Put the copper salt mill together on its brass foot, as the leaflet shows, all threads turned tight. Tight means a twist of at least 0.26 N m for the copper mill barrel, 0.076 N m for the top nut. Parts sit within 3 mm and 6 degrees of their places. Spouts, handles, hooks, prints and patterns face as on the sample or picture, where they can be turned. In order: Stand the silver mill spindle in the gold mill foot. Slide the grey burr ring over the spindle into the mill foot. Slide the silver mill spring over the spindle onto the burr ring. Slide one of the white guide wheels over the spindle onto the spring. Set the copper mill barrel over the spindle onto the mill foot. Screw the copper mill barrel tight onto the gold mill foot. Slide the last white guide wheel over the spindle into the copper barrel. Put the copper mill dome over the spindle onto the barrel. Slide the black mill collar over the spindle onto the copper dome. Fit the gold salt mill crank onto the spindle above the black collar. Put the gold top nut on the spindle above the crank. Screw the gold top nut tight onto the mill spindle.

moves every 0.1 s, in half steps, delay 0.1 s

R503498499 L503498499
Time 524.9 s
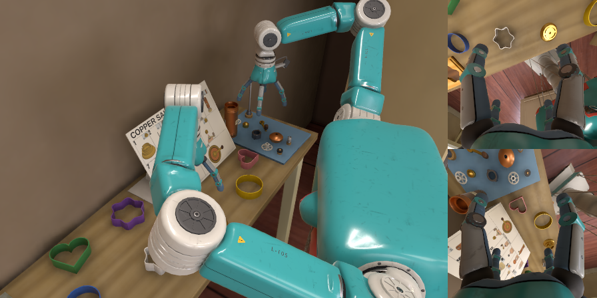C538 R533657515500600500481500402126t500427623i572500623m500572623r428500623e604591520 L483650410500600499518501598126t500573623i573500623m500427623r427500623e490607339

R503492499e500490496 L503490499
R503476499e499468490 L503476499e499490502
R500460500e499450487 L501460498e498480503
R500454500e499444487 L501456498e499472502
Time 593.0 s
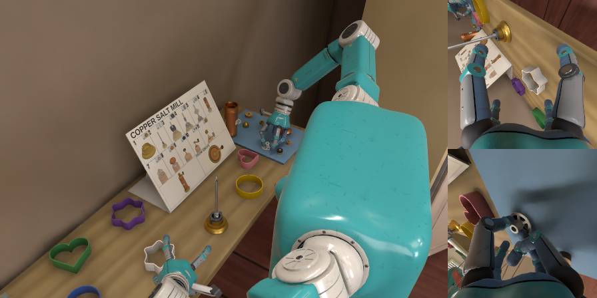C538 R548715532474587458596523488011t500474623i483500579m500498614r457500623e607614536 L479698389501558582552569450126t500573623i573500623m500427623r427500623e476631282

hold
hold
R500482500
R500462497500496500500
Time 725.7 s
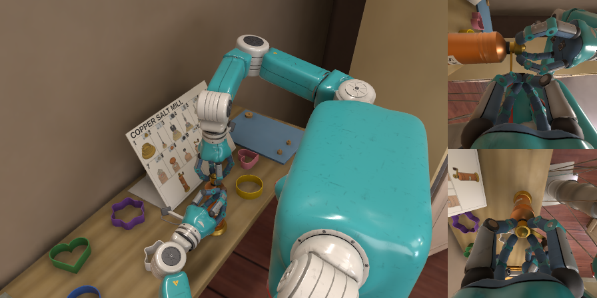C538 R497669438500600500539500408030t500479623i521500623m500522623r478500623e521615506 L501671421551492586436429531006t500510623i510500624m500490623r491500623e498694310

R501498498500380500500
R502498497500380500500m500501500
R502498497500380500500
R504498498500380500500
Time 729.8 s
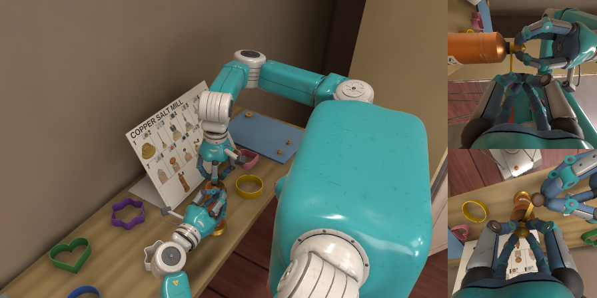C538 R498669438500600500401500513019t500484623i516500623m500517624r483500623e520625506 L501671421551491586436429531006t500510623i510500624m500490623r491500623e498694310

R502496497500616500500
R502496497500590500500
R501498498500558500500t500510495i486500493m500484492r513500494
R501498498499528502500t500508496i488500495m500486494r510500496
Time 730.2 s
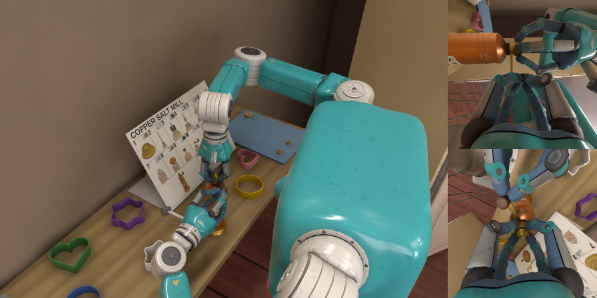C538 R498669437500600500439500579019t500484623i516500623m500517624r483500623e520622506 L501671421551492586436429531006t500510623i510500624m500490623r491500623e498695310

hold
Rr511500495
Ri488500494
R503498500501506498500
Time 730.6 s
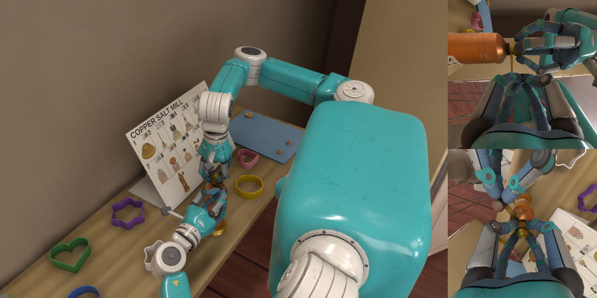C538 R498669437500600500442500582020t500483623i516500623m500517624r482500623e520622506 L501671421551492586436429531006t500510623i510500624m500490623r491500623e498695310

R503498500500538500500
R501498498500576500500
R501498498500602500500
R500498497500614500500
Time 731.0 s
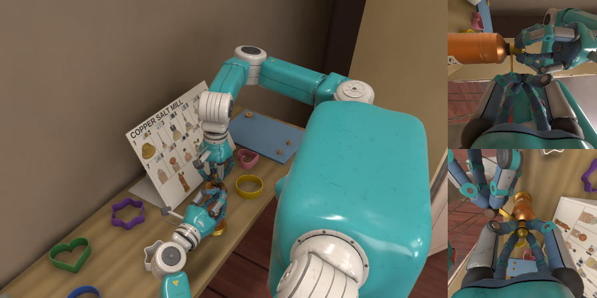C538 R498669437500600500487500599020t500484623i516500623m500517624r482500623e520621506 L501671421551492586436429531006t500510623i510500624m500490623r491500623e498695310

R500498497500620500500
R501498498500618500500t500510495i486500493m500484492r513500493
R501496498502610501500t500511494i485500492m500483491r514500492
R500496497502594501500t500512494i483500491m500481490r516500492
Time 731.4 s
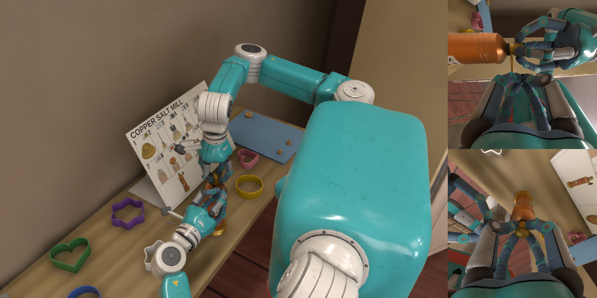C538 R498669437500600501567499575019t500484623i516500623m500517624r483500622e520619505 L501671421551492586436429531006t500510623i510500624m500490623r491500623e498695310

R500496497499558502500r515500492
Lm500501499
hold
Lm500501500
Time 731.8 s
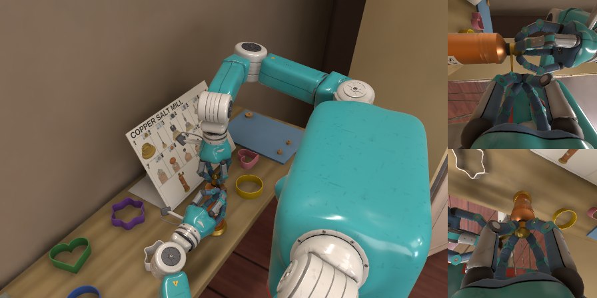C538 R498669437500600500583500555019t500484623i516500623m500517624r483500622e520619505 L501671421551491586436429531006t500510623i510500624m500490623r491500623e498695310

R501496498500504500500 Lm500501500r499500501
R500496500500530500500
R498496499499556502500
R500496497499568502500 Lr498500501
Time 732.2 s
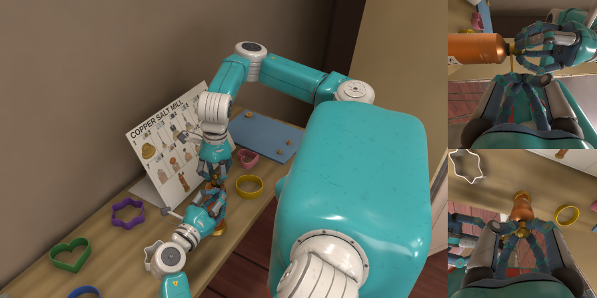C538 R498669437500600500593500537019t500484623i516500623m500517624r483500622e520618506 L501671421550491586436429530006t500510623i511500624m500491623r490500623e498695309

R500496497499566502500
R498496499500542500500 Li498500499
R500496497500516500500t500508496r516501492
Li498500499r501500499
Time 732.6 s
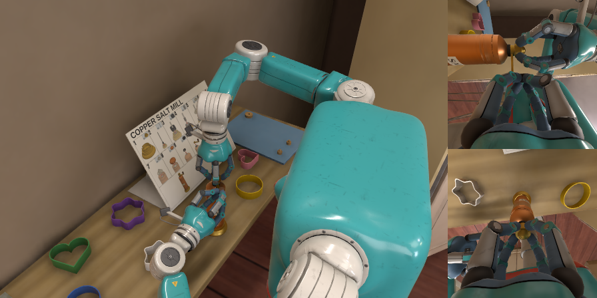C538 R497669438501600501600499507019t500487622i514500623m500520625r482500622e521618506 L500671420550492586436429530006t500510623i511500624m500491623r489500624e498695309

Ri485501492r517501491
R498496496499498502500i485502492r517502491 L504496501
R497496498499480502500i485502492r517502491 L497498488i497500499r502500499
R496496499499456502500i485502492m500477488r516502492 L489500472t500499501
R496496499500428500500i486503493r517502492 L477502453r501500500
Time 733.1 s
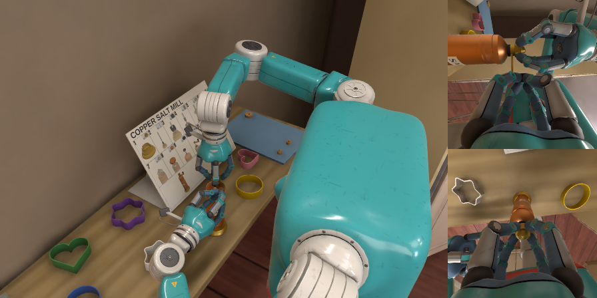C538 R497669438500600500598500517019t500487622i514500623m500519625r482500623e520618506 L499671419550492586436429531006t500510623i510500623m500491623r490500623e499694307

R500498497500406500500i486503493r517503492 L468502442i499500499
R501498496500396500500i486503493m499478489r517503492 L472504447t500500499i501500500
R502496497500394500500i486503493m499478489r517503492 L480502463t500500499
R502496497500394500500i486504492m499478488r517504491 L491500481
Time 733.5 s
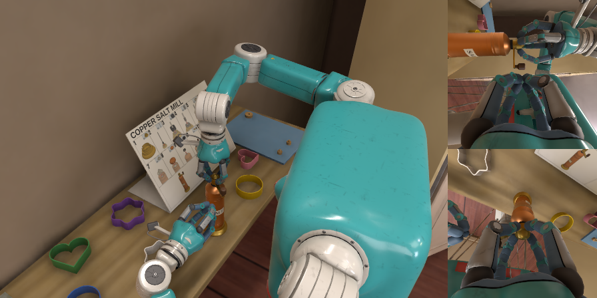C538 R496669437500600500572499570019t500487622i514500623m500519624r481500623e520620505 L494672409550492586436429531005t500509624i509500623m500491623r491500623e501693301

R504498495500394500500t500507496i487504492m499477488r517504491
R505498496500394500500i487504492m499477488r517504491
R507496498500398500500t500506497i487504493m499477489r517504492
R506496499500416500500i487504493m498477488r517504491
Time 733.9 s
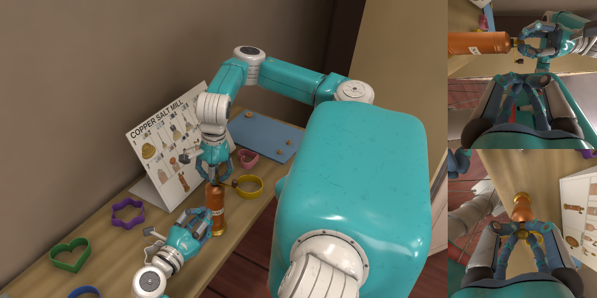C538 R497669436500600501491499600019t500486622i514500622m500519624r481500623e519622505 L493672406550491586436429531005t500509623i510500623m500491623r491500623e501692299

R503496500500440500500i487504493m498477488r517504491
R501496498498468499500i487505493m498477488r517504491
Ri487505493m498477488r517505491
Ri487505493m498477488r517505491
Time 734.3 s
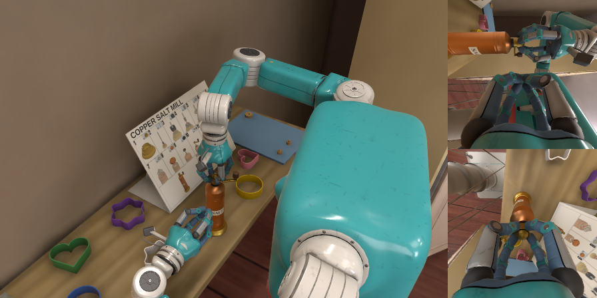C538 R497669436500600500455500589019t500486622i514500622m500519624r481500623e519623505 L493672406550491586436429531005t500509623i510500623m500491623r491500623e501692299

Ri488505493m498477488r517505491
R503498500500498500500t500506497i488505494m498477488r518505491
R503498500500486500500i488505494m498477488r518505491
R503496500500474500500t500505498i488505494m498477488r518505491
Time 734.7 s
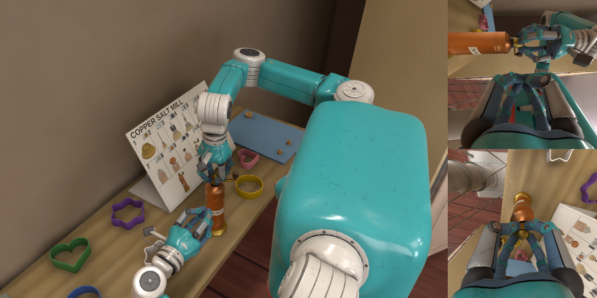C538 R497669436500600500452500587019t500486622i514500623m500519624r481500623e519623505 L493672406550491586436429531005t500509623i510500623m500491623r491500623e501692299

R503496500500480500500i488505494m498477488r518505491
Rt499503498i490505495m497479489r515505492
Rt499502499i493504496m497482491r513504494
Ri493504497m497482491r513504495
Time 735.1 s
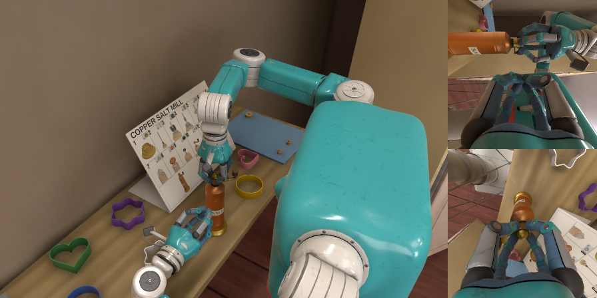C538 R498669436500600500444500583020t500486622i514500623m500519624r481500623e519623505 L493672406550491586436429531005t500509623i510500623m500491623r491500623e501692299

Ri493504497m497482491r514504494
Ri494503498m498486494r511503495
Rt500501499i498501499m499495498r504501498
Rt500499500i501500500m500501500r499500500
Rt500498500i502500500m500502500r498500500
Rt500496500i503500500m500503500r497500500
Rt500495500i504500499m500503499r496500499
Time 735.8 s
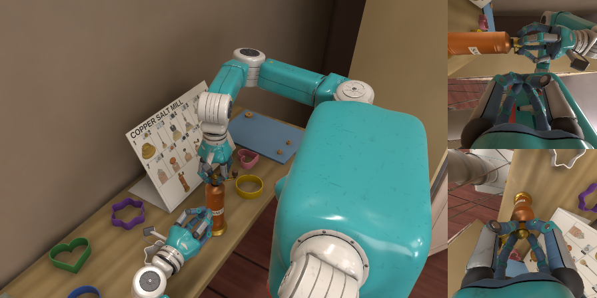C538 R498669436500600500444500583025t500483623i517500623m500522625r479500623e519623505 L493672406550491586436429531005t500509623i510500623m500491623r491500623e501692299

Rt500488501i513500500m500510499r488500500
Rt500483500i519500500m500515499r483500500
Rt500485500r488500500
Rr494500500
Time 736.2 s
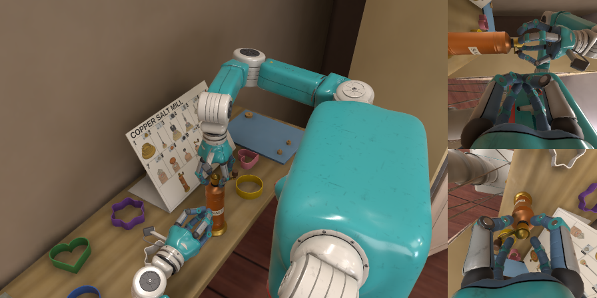C538 R498669436500600500444500583054t500467623i532500623m500534624r465500623e519623505 L493672406550491586436429531005t500509623i510500623m500491623r491500623e501692299

hold
Rm500501500
R501494498
R501476498
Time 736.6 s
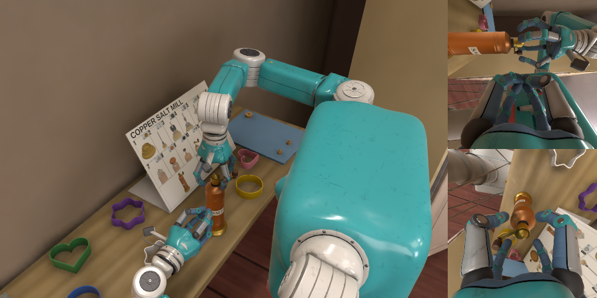C538 R498669436501600500444500583060t500463623i536500623m500537623r464500623e519623505 L493672406550491586436429531005t500509623i510500623m500491623r491500623e501692299

R501452498
R503424500
R503406500e508428496
R503416500e514420498
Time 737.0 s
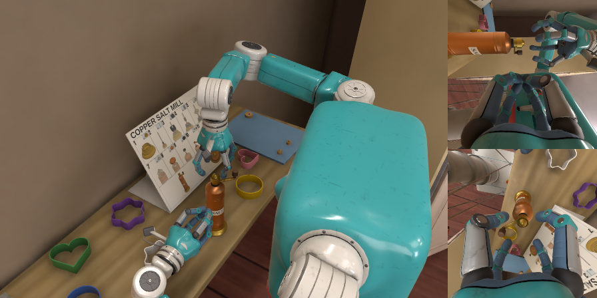C538 R498655436500600500444500583060t500463623i536500623m500537623r464500623e520613504 L493672406550491586436429531005t500509623i510500623m500491623r491500623e501692299

R503440500e511444495
R501470498
R500488500
hold
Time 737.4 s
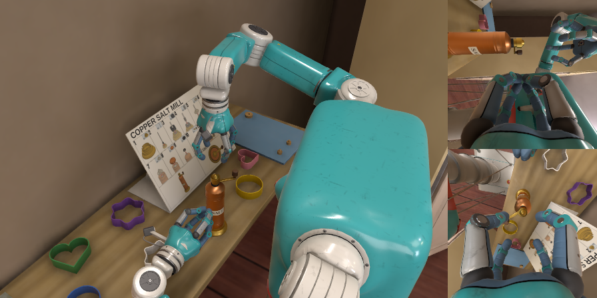C538 R498647436500600500444500583060t500463623i536500623m500537623r464500623e521605503 L493672406550491586436430531005t500509623i510500623m500491623r491500623e501692299

hold
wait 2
Lt500509500i509500500m500491500r491500500
Lt500517500i517500500m500483500r483500500
Lt500524500i524500500m500475500r476500500
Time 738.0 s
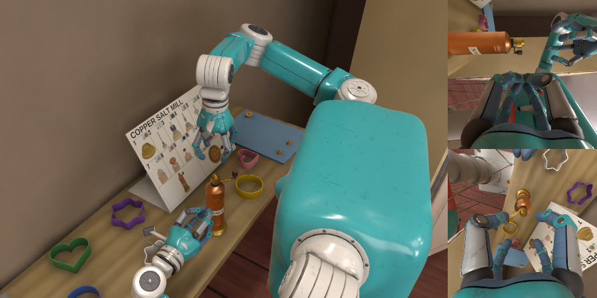C538 R498647436500600500444500583060t500463623i536500623m500537623r464500623e521605503 L493672406550491586436429531013t500514623i513500623m500487623r487500623e501692300

Lt500519500i521500500m500479500r479500500
hold
hold
hold
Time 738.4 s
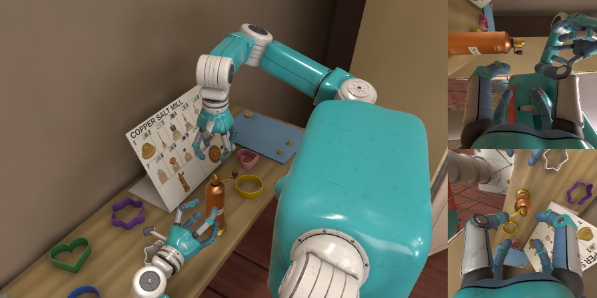C538 R498647436501600500444500583060t500463623i536500623m500537623r464500623e521605503 L493672406550491586436429531058t500536623i536500623m500464623r464500623e501692299

Lt500501500
hold
hold
hold
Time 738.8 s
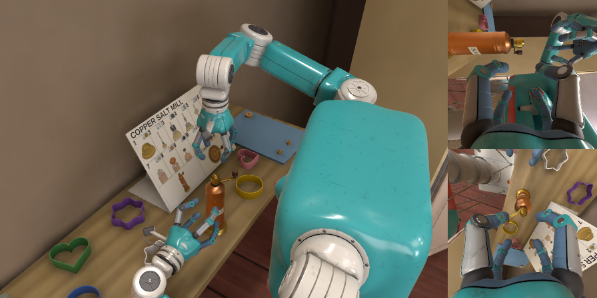C538 R498647436501600500444500583060t500463623i536500623m500537623r464500623e521605503 L493672406550491586436429531060t500537623i537500623m500463623r463500623e501692299

hold
hold
hold
hold
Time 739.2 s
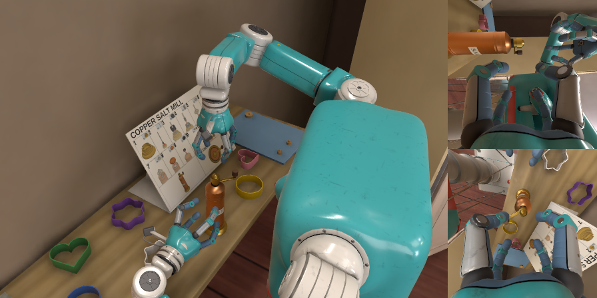C538 R498647436501600500444500583060t500463623i536500623m500537623r464500623e521605503 L493672406550491586436429531060t500537623i537500623m500463623r463500623e501692299

done
